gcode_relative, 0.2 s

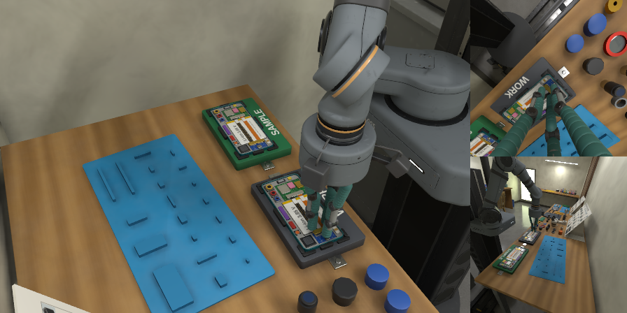R 360 125 44, -1 0 -100, 0 100 0, 15. Base. Camera 698 519 648, -31 -67 -67, -91 42 0

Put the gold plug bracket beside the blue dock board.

G91 G1 X-0.2 Y-0.1 Z-1.0 A0.0 B0.0 C0.0 S11.1
